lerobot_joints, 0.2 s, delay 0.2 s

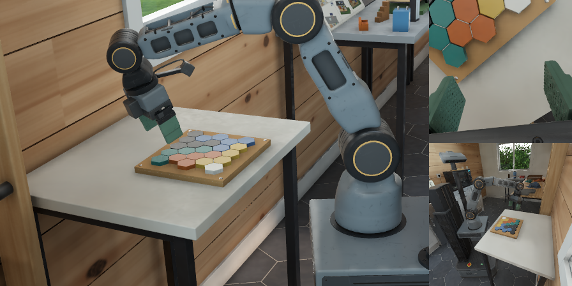R joints -2 19 85 -10 91 147, 484 -19 130, -26 -19 -95, -59 81 0, 87. Torso joints 331. Camera 221 1364 654, 10 -92 -37, -99 -8 -7
{"j1.pos": -1.9, "j2.pos": 19.2, "j3.pos": 85.5, "j4.pos": -10.3, "j5.pos": 90.8, "j6.pos": 147.0, "grip.pos": 92, "t1.pos": 330.6}

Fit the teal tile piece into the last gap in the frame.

{"j1.pos": -4.3, "j2.pos": 18.2, "j3.pos": 84.5, "j4.pos": -9.5, "j5.pos": 93.3, "j6.pos": 149.0, "grip.pos": 100, "t1.pos": 330.6}
